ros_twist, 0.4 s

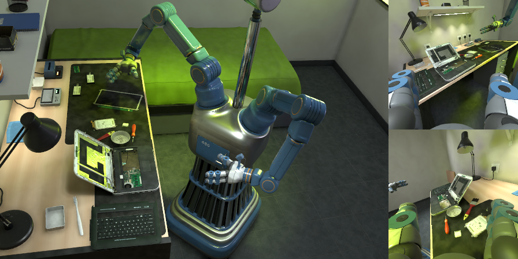R 223 -525 226, 88 47 -12, 42 -86 -29, 115, tips 0 -72 116, 15 70 117, -15 70 117. L 418 143 199, 21 -97 -11, -97 -20 -11, 115, tips 0 72 116, 15 -71 117, -15 -71 117. Camera 1386 569 1324, -65 -37 -67, -56 82 9

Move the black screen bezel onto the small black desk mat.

right_twist: {linear: {x: -0.001, y: 0.001, z: -0.092}, angular: {x: 0.00, y: 0.00, z: 0.00}}
right_gripper: {position: 0.115}
right_thumb: {thumb_x: 0.000, thumb_y: 0.000, thumb_z: 0.000}
right_index: {index_x: 0.000, index_y: 0.000, index_z: 0.000}
right_middle: {middle_x: 0.000, middle_y: 0.000, middle_z: 0.000}
left_twist: {linear: {x: -0.001, y: -0.001, z: -0.091}, angular: {x: 0.00, y: 0.00, z: 0.00}}
left_gripper: {position: 0.115}
left_thumb: {thumb_x: 0.000, thumb_y: 0.000, thumb_z: 0.000}
left_index: {index_x: 0.000, index_y: 0.000, index_z: 0.000}
left_middle: {middle_x: 0.000, middle_y: 0.000, middle_z: 0.000}
